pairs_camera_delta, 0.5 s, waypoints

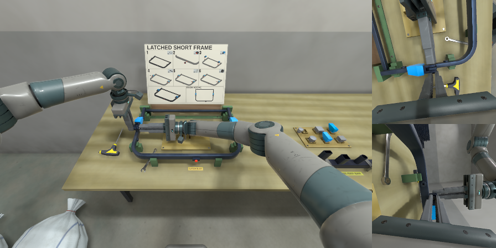R -218 19 762, -100 0 0, 0 -85 -52, 10. L -270 16 757, 0 71 71, 0 71 -71, 8. Base. Head 0 45. Camera 639, 0 -70 -71

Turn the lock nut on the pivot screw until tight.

R: position x=+0 y=-1 z=+0 rotation rx=-75.4 ry=+0.0 rz=-0.1 grip=-10 | L: position x=+0 y=+0 z=+1 rotation rx=+0.1 ry=+0.0 rz=+0.0 grip=-8
